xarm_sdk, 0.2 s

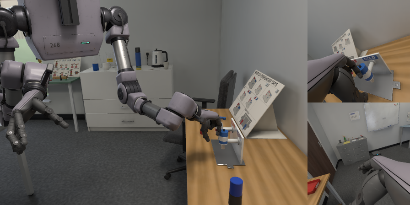R 455 -212 289, 68 29 -67, 37 -93 -2, 96, tips 15 -12 123, 26 105 124, 5 106 125, -16 106 122, -40 102 103. L 505 374 118, 1 27 -96, 0 -96 -27, 22, tips 15 -17 124, 22 -66 124, 5 -43 74, -11 -40 66, -27 -38 60. Base. Camera 1054 -288 525, -78 55 -30, 58 81 -5
right.set_servo_cartesian([454.7, -212.0, 289.2, -178.0, -48.0, 20.6])
right.set_gripper_position(850)
right.move_thumb(15.0, -12.0, 123.1)
right.move_index(25.9, 105.4, 124.4)
right.move_middle(5.0, 106.3, 125.3)
right.move_ring(-16.1, 106.2, 121.7)
right.move_little(-39.7, 102.0, 103.2)
left.set_servo_cartesian([505.1, 373.7, 117.7, -164.6, -0.5, 0.0])
left.set_gripper_position(197)
left.move_thumb(14.8, -17.5, 124.3)
left.move_index(22.2, -66.3, 124.3)
left.move_middle(5.0, -43.2, 74.0)
left.move_ring(-11.3, -40.2, 65.8)
left.move_little(-27.1, -37.8, 59.6)
base.move(0.0, 0.0, 0.0)

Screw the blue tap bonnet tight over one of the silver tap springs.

right.set_servo_cartesian([455.4, -211.3, 289.4, -178.0, -48.1, 20.5])
left.set_servo_cartesian([501.3, 388.0, 116.7, -165.0, 0.1, 6.0])
left.set_gripper_position(222)
left.move_thumb(14.8, -17.6, 124.3)
left.move_index(22.2, -73.3, 125.3)
left.move_middle(5.0, -43.4, 73.7)
left.move_ring(-11.5, -40.1, 65.5)
base.move(0.3, 0.1, 0.0)
